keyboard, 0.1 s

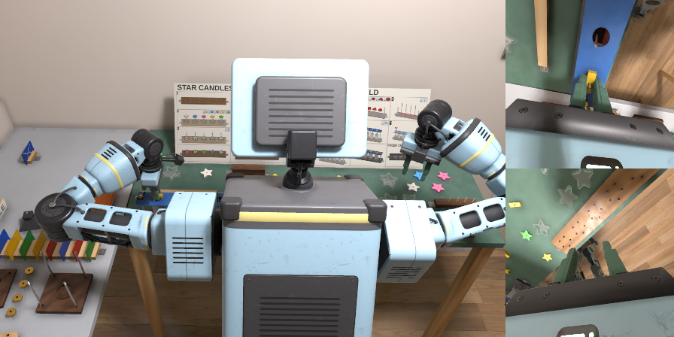R 492 913 960, 0 100 0, 86 0 -52, 44. L -291 1036 980, -1 100 0, -1 0 -100, 12. Base. Camera 1164, 1 68 73, 100 -1 0

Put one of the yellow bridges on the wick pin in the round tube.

L> f2 x12
